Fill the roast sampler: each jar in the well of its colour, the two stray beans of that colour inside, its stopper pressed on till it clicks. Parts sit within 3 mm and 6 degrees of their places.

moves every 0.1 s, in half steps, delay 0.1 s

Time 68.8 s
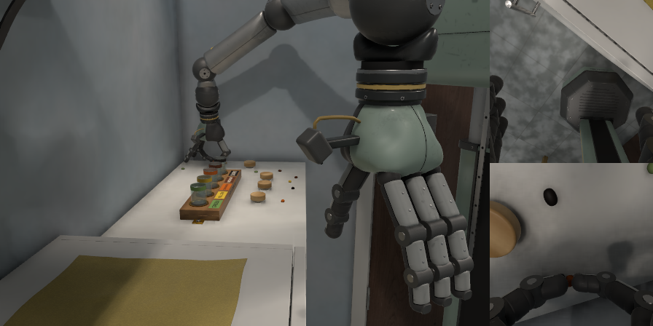C514 R471586603503598521409494542003t500488629i523592638m500508631r477590638e526472569 L532547352500600501458499591126t500576645i523426647m500426647r477426647e585451306

R505446466496484501500m500498499r500503498
R507440438494474500500i500501499
R509444416493468498500i500501500r500502499
R509458401492468499500i500501500r500502499
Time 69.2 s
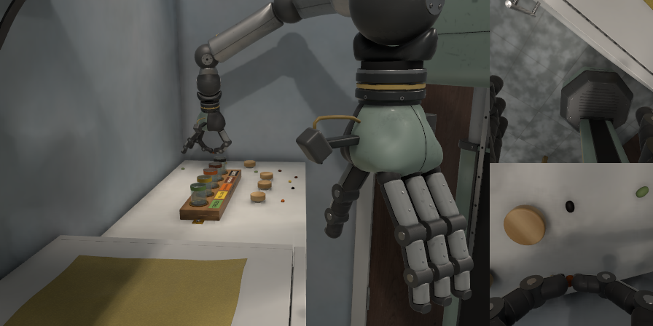C514 R471576596500598519405494531003t500488629i523594636m500508630r477593637e534466573 L532547352500600501458499591126t500576645i523426647m500426647r477426647e585451306

R511472397492468499500t500501500r500502499e525494510
R511478394490466498500i500503498
R509484394492468497500r500502499
R510488396492468497500r500503498
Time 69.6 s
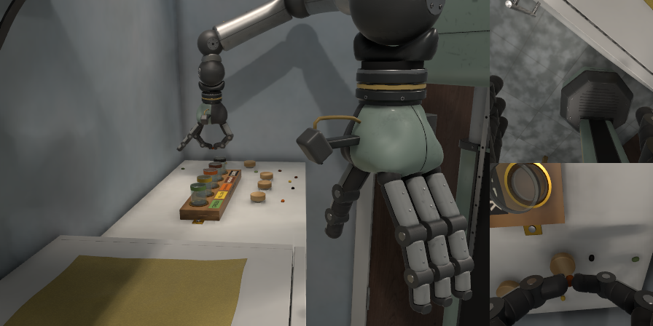C514 R473569573496599512400496506003t500488629i523596635m500508630r477596635e540463575 L532547352500600501458499591126t500576645i523426647m500426647r477426647e584451306

R509490391492468497500m500499499
R509492391492468497500
R510496393493468495500
R510496393493466495500
